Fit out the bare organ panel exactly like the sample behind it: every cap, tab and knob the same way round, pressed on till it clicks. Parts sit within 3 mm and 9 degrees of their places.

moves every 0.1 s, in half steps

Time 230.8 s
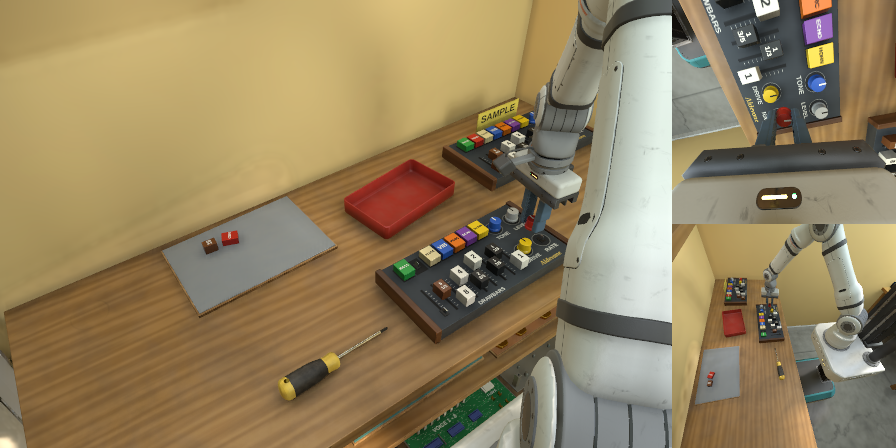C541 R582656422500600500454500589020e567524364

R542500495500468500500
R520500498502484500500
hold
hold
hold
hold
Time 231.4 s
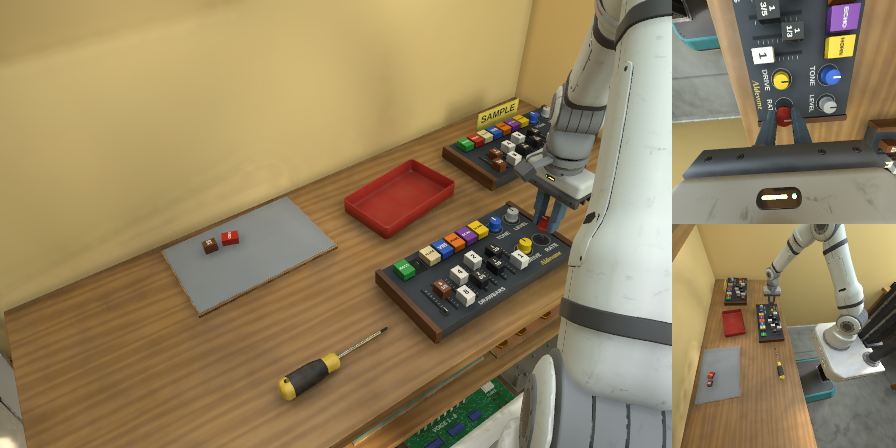C541 R586656421500600501445500583020e570524363

R500506500
R500514500
R500522500500498500500
R500522502
R500520500
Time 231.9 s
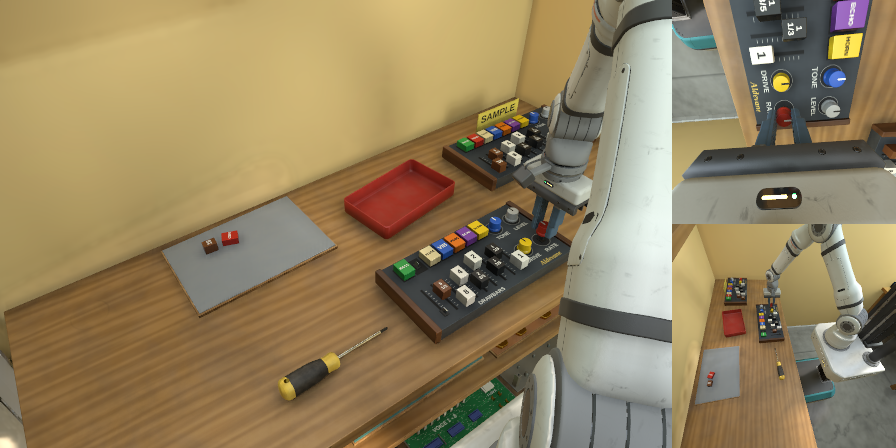C541 R586660421500600500444500583020e571526365

R500516500
R500518500
R500522500
R500524500
R500522500
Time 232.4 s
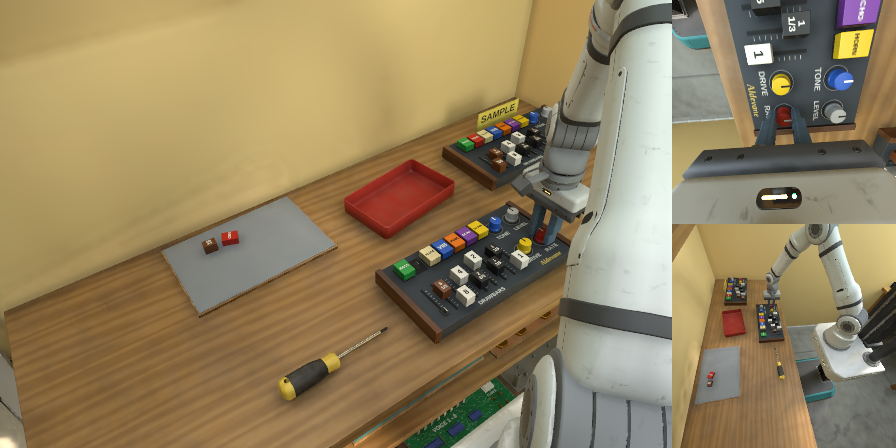C541 R586663421500600501444500583020e571529368

R500524500
hold
R500514500
R500506500
R500504500
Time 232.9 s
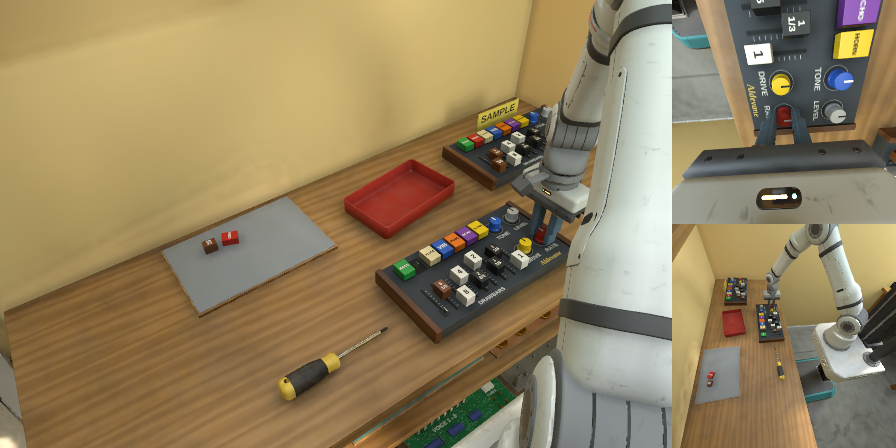C541 R586663421500600501444500583020e571529367

hold
hold
R500504500498500500510
hold
hold
hold
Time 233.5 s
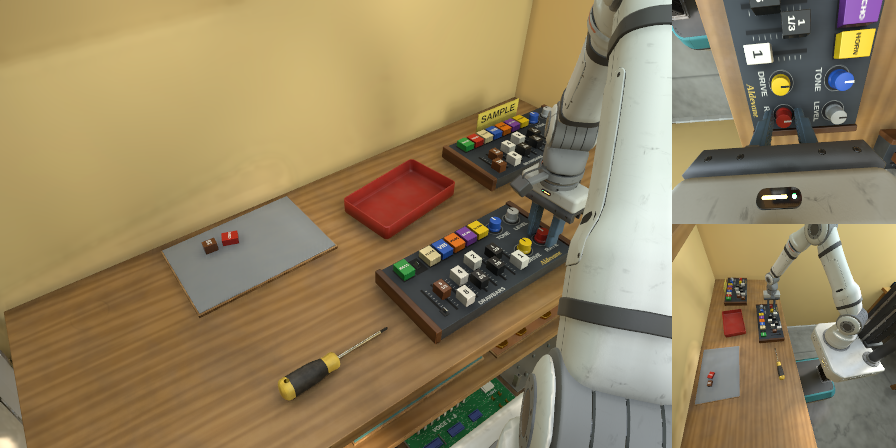C541 R586664421500600500444500583030e571529368

hold
hold
R500488500
R498474498
R496464499
R485466499500500500496
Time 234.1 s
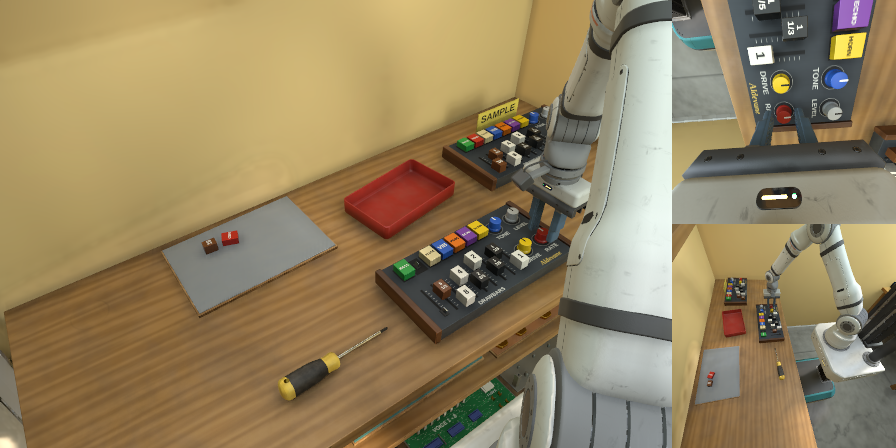C541 R586661421500600500444500583030e571527366

R457478501500502500500
R423490505
R393498505
R376500505
R370500504500502500500
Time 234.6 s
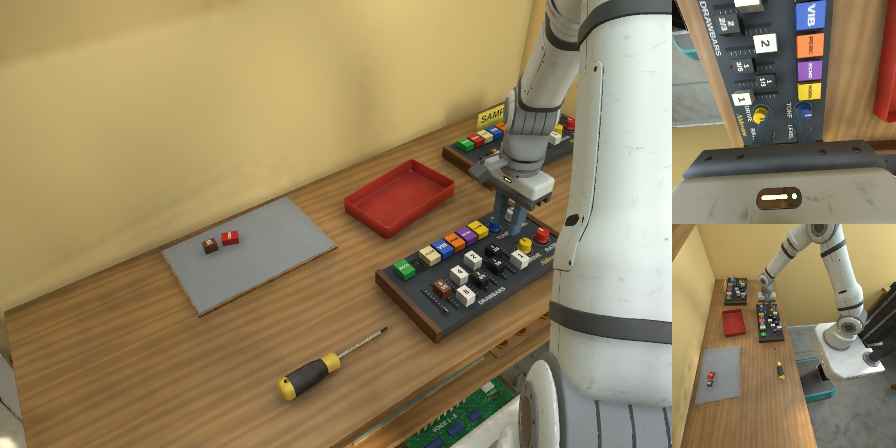C541 R566657422500600500445500583026e559524365

R369498502
R369500502
R370500504500502502500
R370500504
R370498506
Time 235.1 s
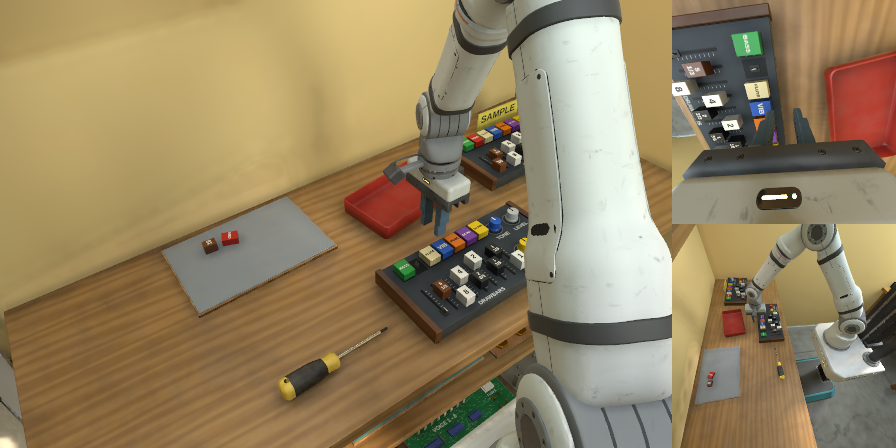C541 R534657423501600500446500584026e542524365

R370500504
R370500504500502502500
R370500504
R370498504
R370500504498502500500
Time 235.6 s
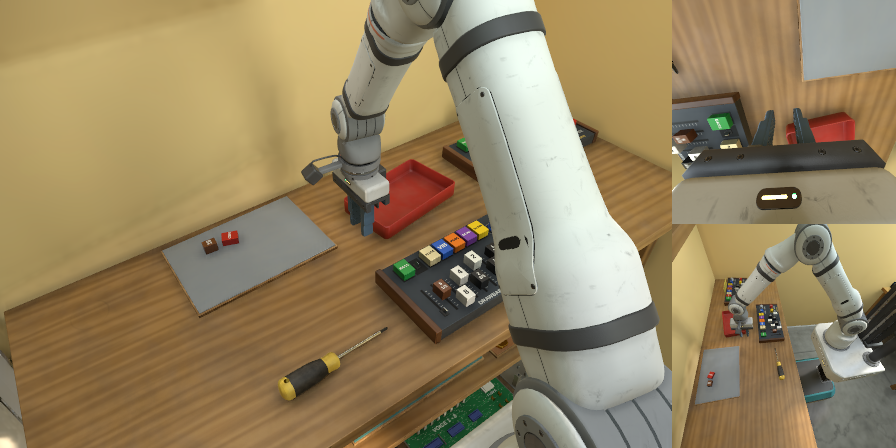C541 R504657424500600500447500585026e525529365

R370498504
R370500504
R370500504500502502500
R370500504
R370502504
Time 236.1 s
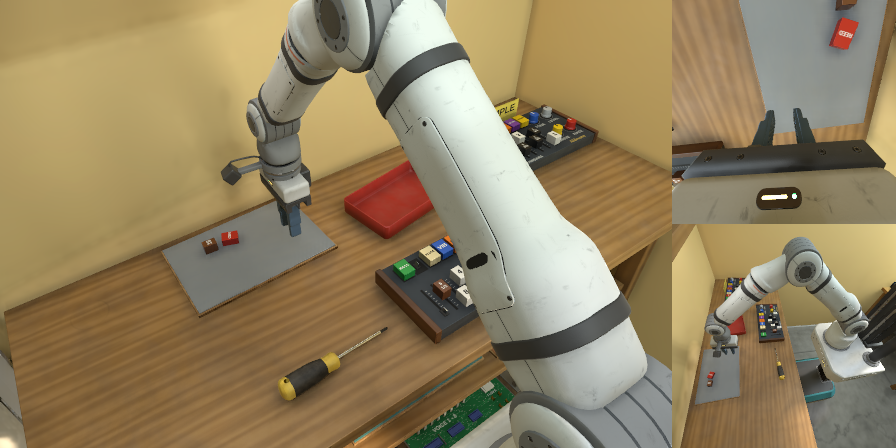C541 R468657426500600500449501586026e508538366

R370510504
R374518505500502502500
R382522505
R397520504
R420516501
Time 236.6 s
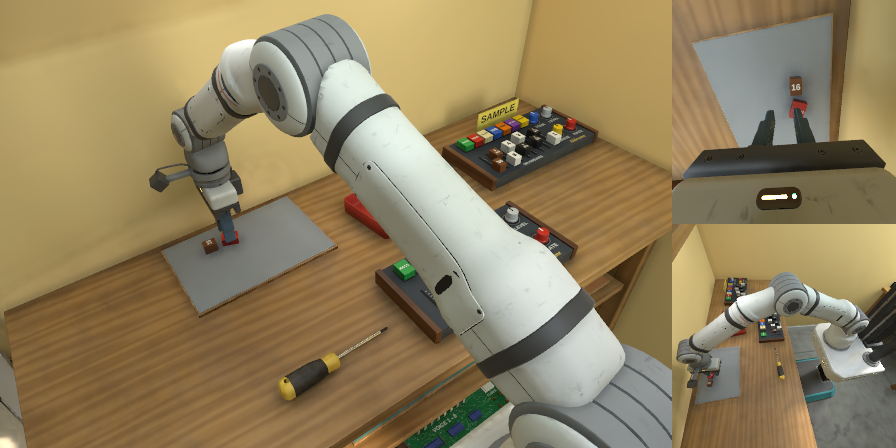C541 R438661427500600500450500586026e492554367

R447512501
R472506502
R488502501
hold
hold
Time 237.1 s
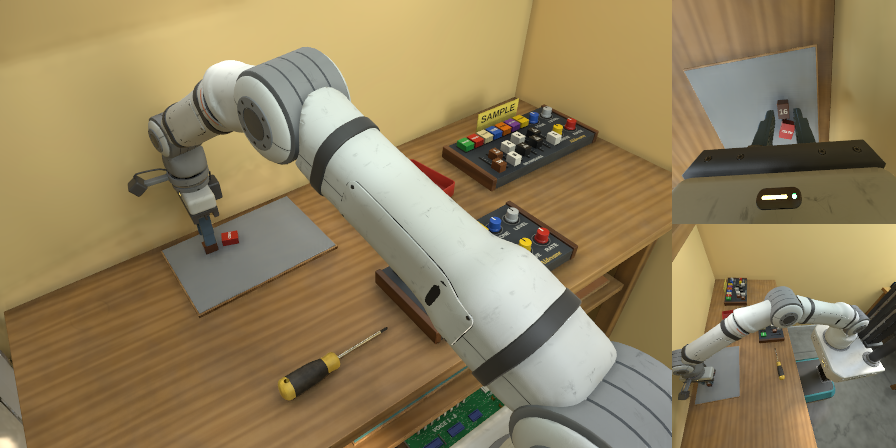C541 R430663427500600500450500586026e488561367

hold
R502510498500502500500
R502520498
R500528498
R500526500
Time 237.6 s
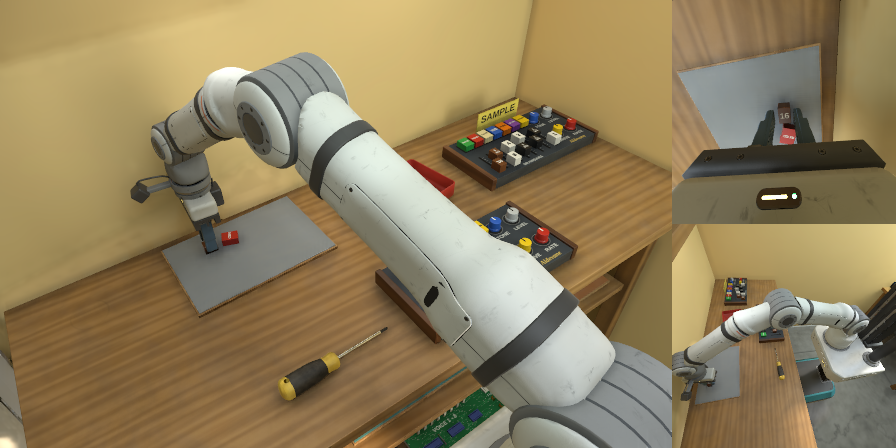C541 R431667427500600500450500587026e487562367

R500520500
R500514500
R500508500
hold
hold
R500498500500500500474
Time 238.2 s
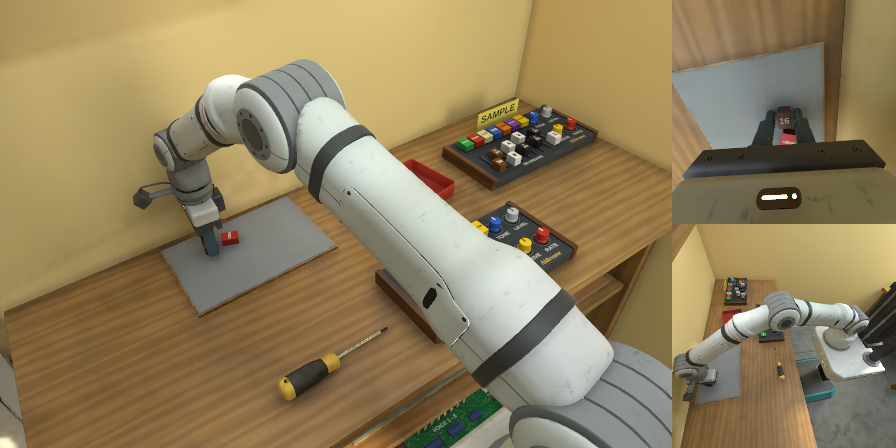C541 R431669427500600500450500587026e487564368

hold
hold
hold
hold
hold
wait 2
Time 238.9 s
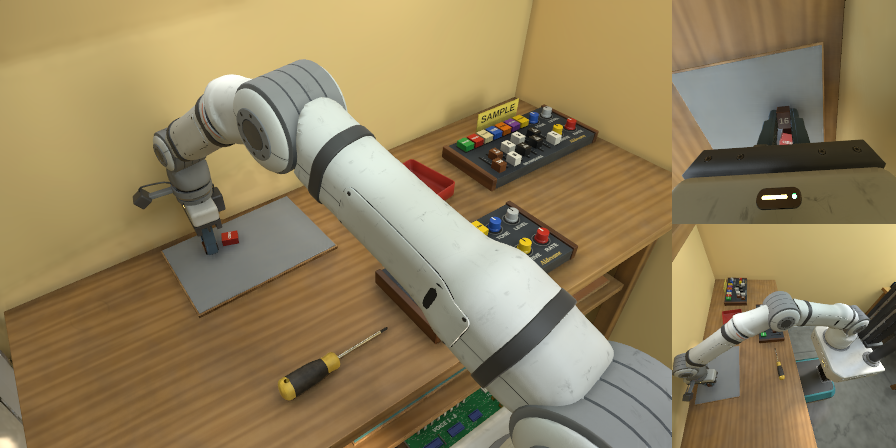C541 R430669427500600500450500587017e487564368

R502488498
R503472497
R511446495500504500500
R526434488500510500500
R558440475500524500500
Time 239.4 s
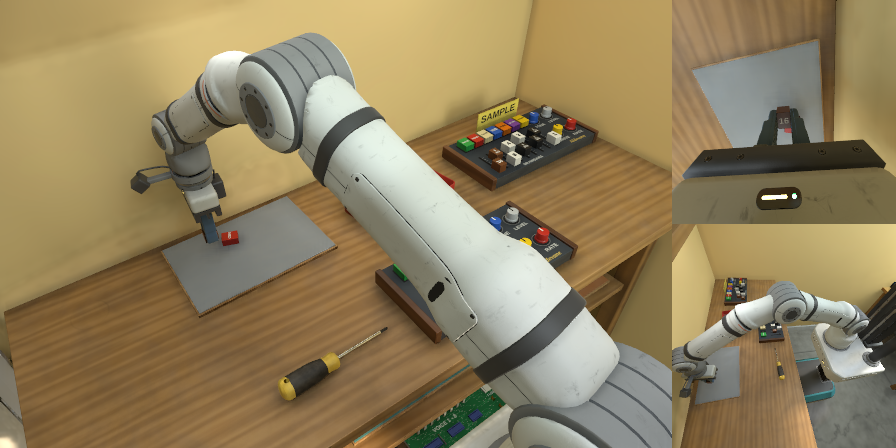C541 R434659425500600500454500589017e489557366

R588460462500536500500
R609480454500544498500
R616494450500546498500
R617500448498548498500
R620500449498548500500
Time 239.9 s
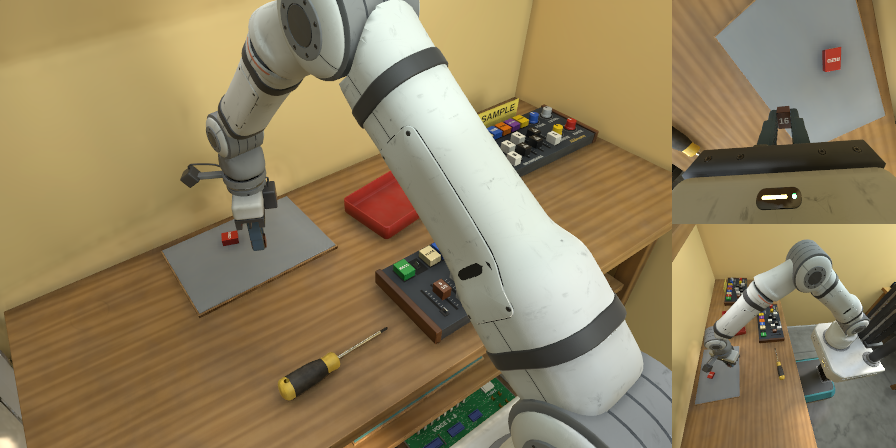C541 R461655413500600500491500600017e503535359

R620500449500548500500
R617502448500548498500
R617502448500548498500
R618502449498548498500
R620500449498546500500
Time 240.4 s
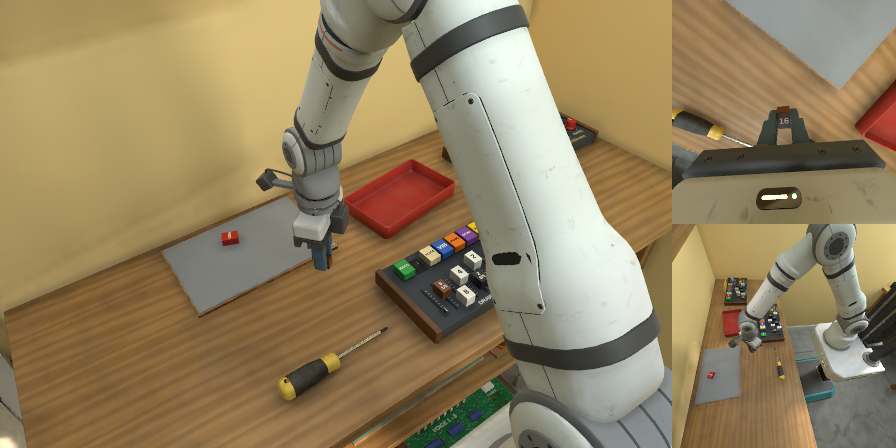C541 R490656400500600500533500595017e518522353

R618500449500546500500
R618500449500548498500
R618500449500548498500
R616500450500546498500
R612500451500544498500
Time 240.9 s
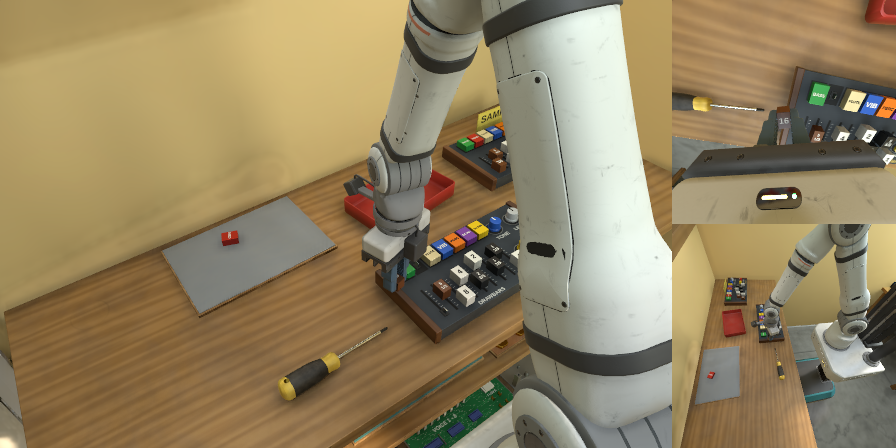C541 R517655389500600500565500576017e533513348

R599500456500540498500
R584500465500534500500
R560500475500524500500
R537500484500516498500
R517500492500508498500
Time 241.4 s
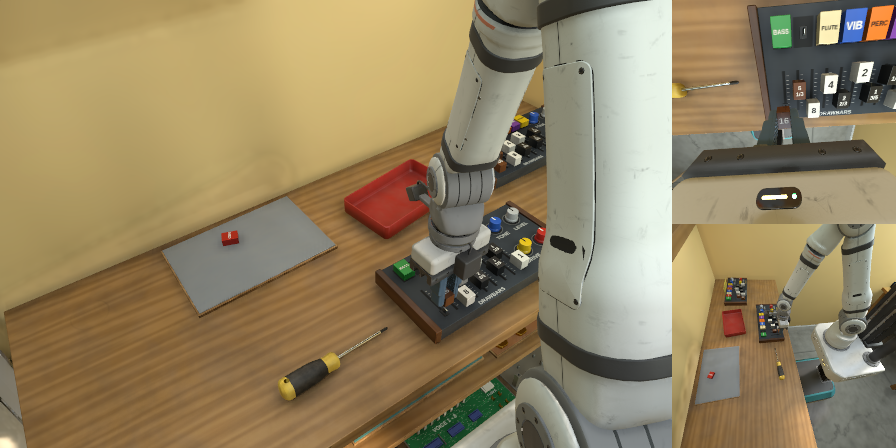C541 R536655380500600500583500556017e543510344

R506500499
hold
hold
R500500500
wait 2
R500508500
R500516500
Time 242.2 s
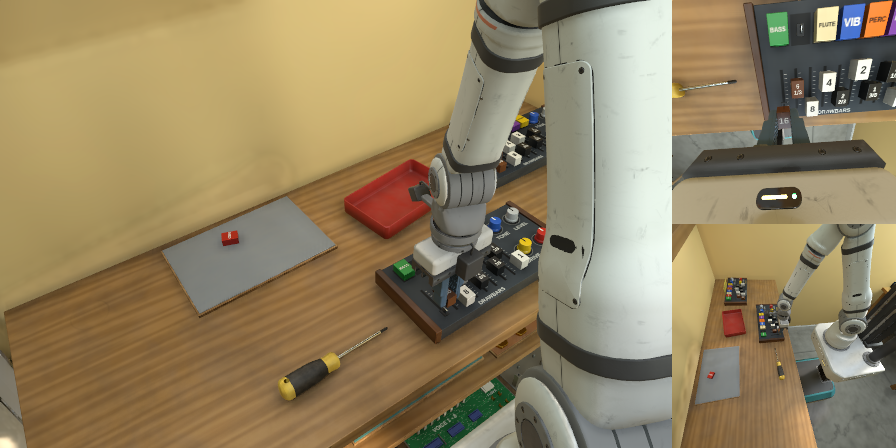C541 R536656380500600500583500556017e543510345

R500522502
R500522502
R500518500
R502516500
R500512500
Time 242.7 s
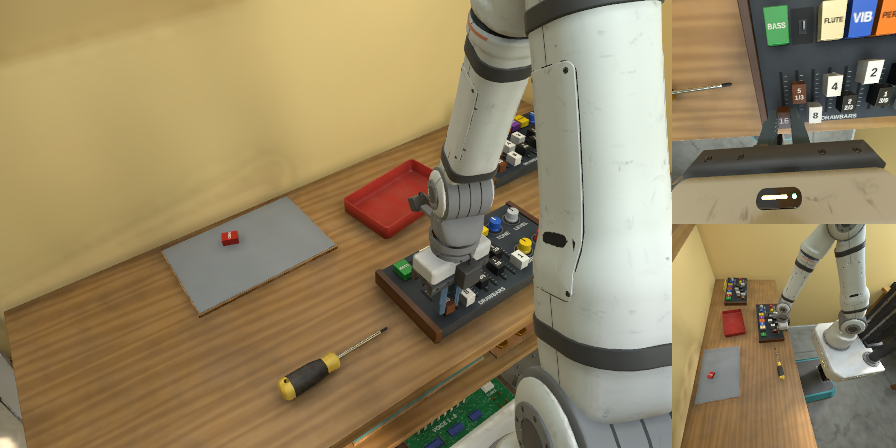C541 R537661380500600500583500556017e542513350

R500508500
R500504500
R500502500
hold
hold
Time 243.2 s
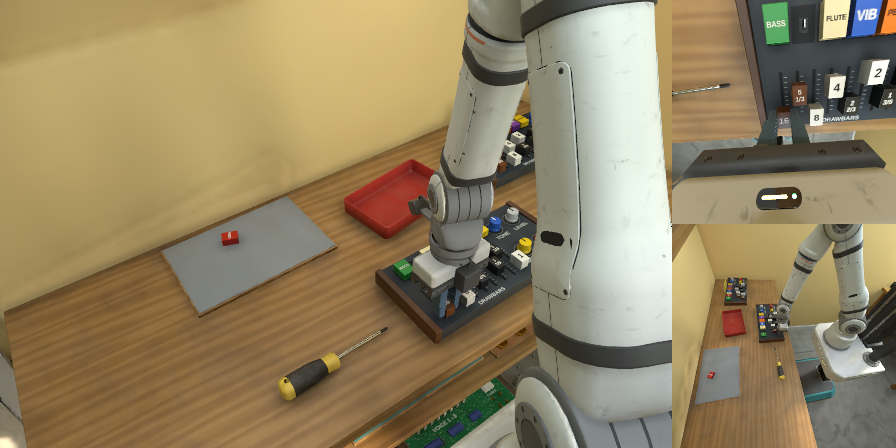C541 R537662380500600500583500556017e542514352

hold
R500506500
R500514500
R500522500
R500528500
R500532500
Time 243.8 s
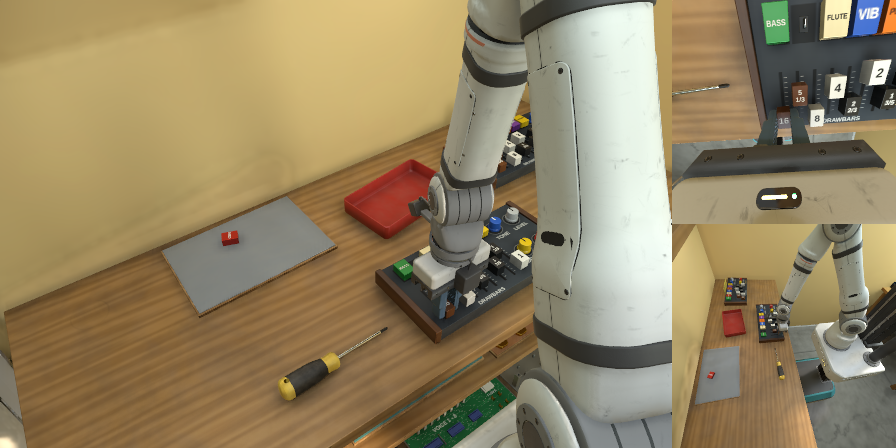C541 R537663380500600500583500556017e542515353

R500530500
R500518500
R499502504
hold
hold
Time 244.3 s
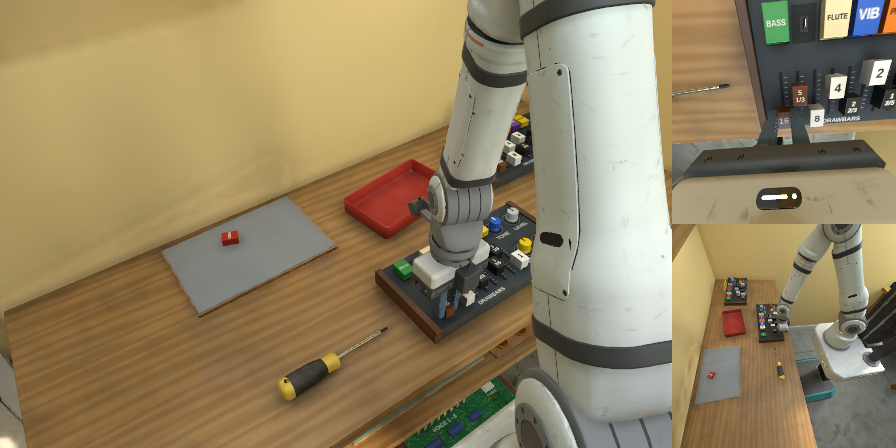C541 R536663380500600500583500556017e542515352

hold
hold
R500502502500500500510
R500502502500500500508
hold
hold
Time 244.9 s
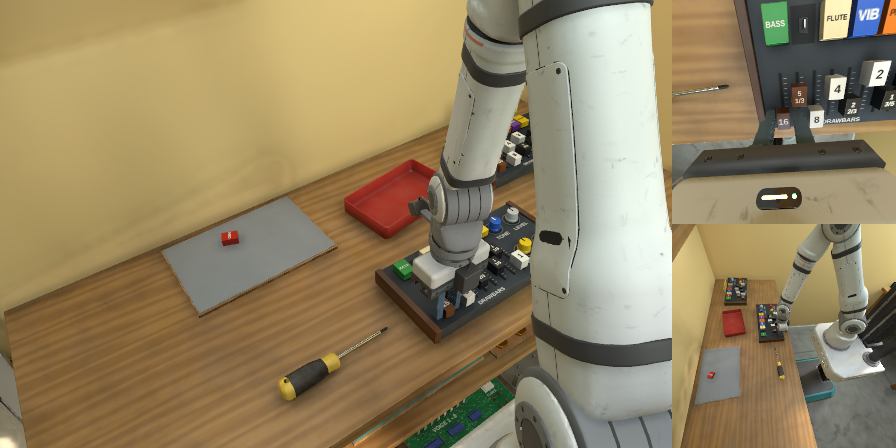C541 R536663381500600500583500556025e542515352

hold
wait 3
R500488500
R498478500
R496470501
R489472505500502500515
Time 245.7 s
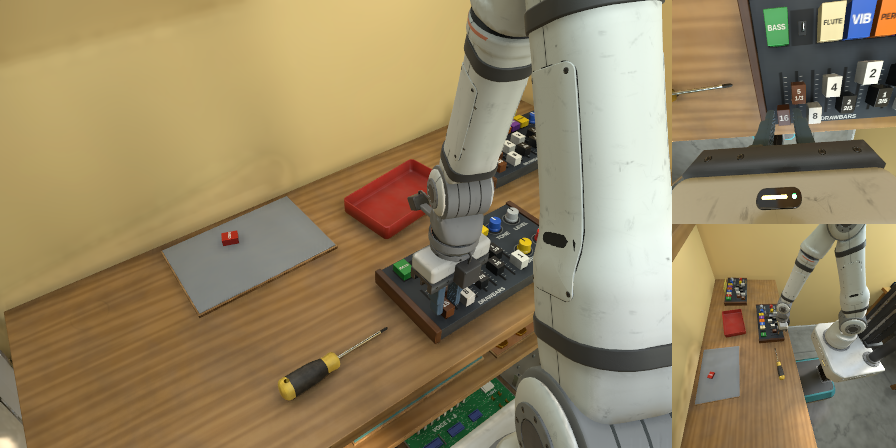C541 R536659381500600500583500556025e542513349

R464480520500504500500
R434492535500506500500
R408498549500508500500
R398500555500512500500
R392498559500512502500
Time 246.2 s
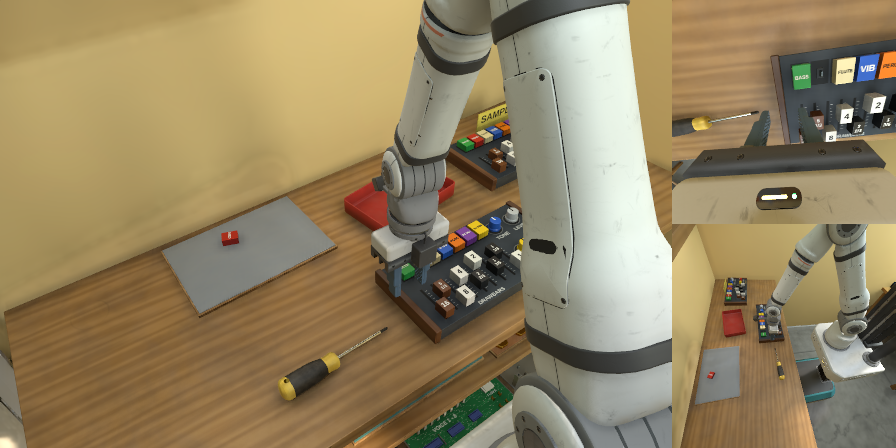C541 R520657390501600500586499551040e534514350

R392500559500512502500
R390500559500512502500
R390500557500512500500
R390498557500512500500
R392498559500512502500
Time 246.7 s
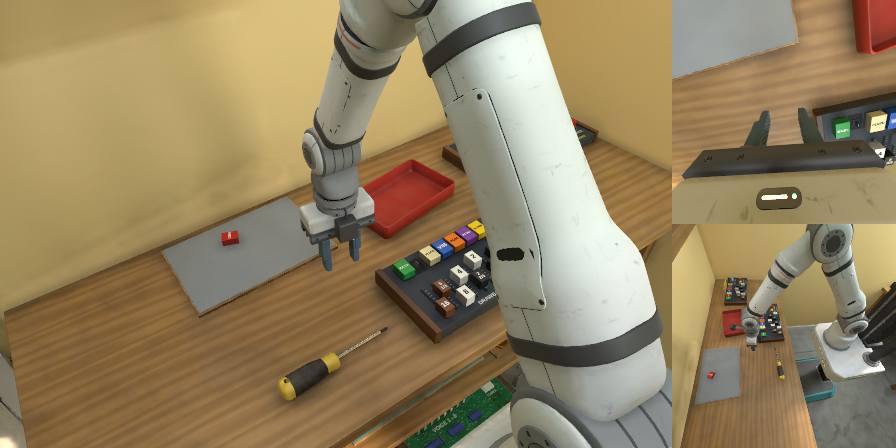C541 R492657404501600500591499541040e519523356

R392498559500512502500
R392500559500510502500
R392500557500512502500
R392502559500512502500
R392510559500512502500
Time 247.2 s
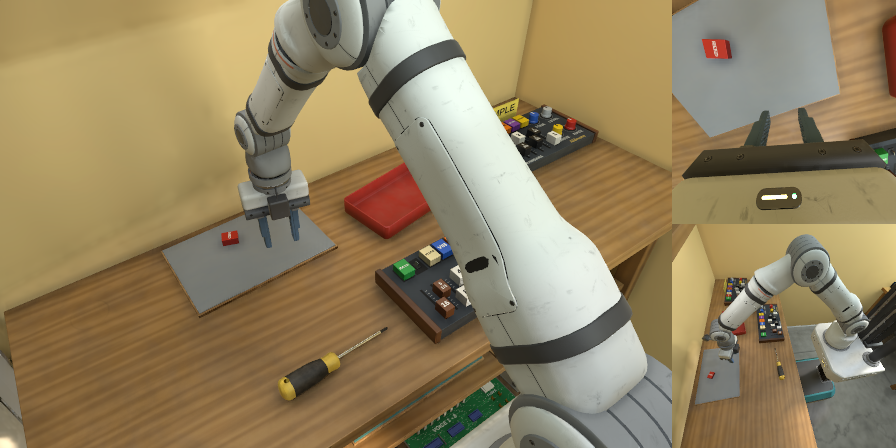C541 R465657419500600500595500531040e506536362

R394518556500510500500
R401522553500510500500
R414520546500510502500
R434516535500508502500
R454512524
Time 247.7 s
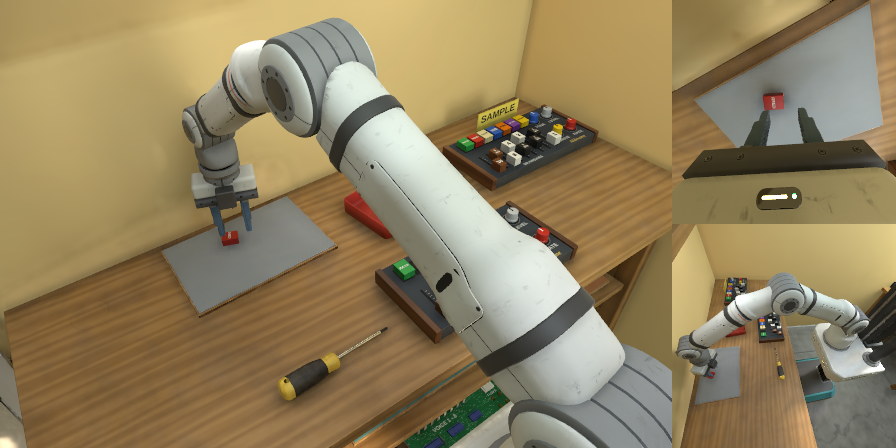C541 R444662431500600499597500524040e494556369

R476506513502502502500
R491502506
R498498502
hold
hold
